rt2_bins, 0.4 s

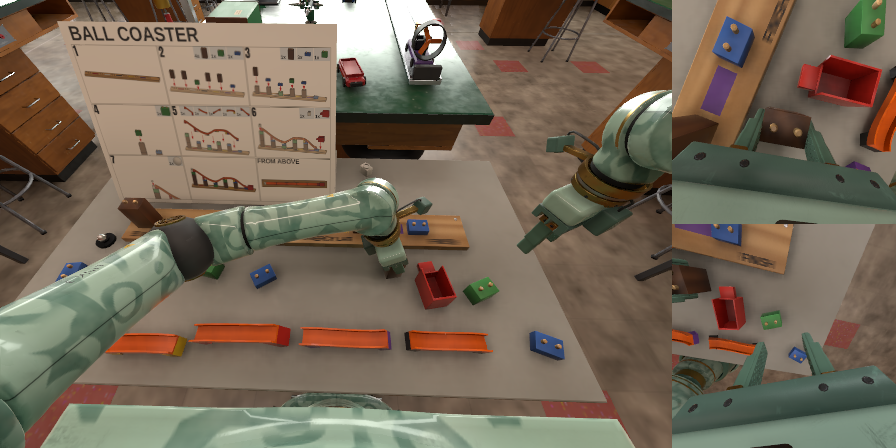R 397 -341 955, -1 -1 -100, 42 -91 0, 50. L 432 -125 816, 7 -36 -93, -98 -19 0, 49. Base. Head 1 54. Camera 156 1 1320, 59 1 -81, 2 -100 0

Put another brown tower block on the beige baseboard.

0 128 128 128 128 128 128 140 128 128 135 128 128 128 172 128 128 128 128 128
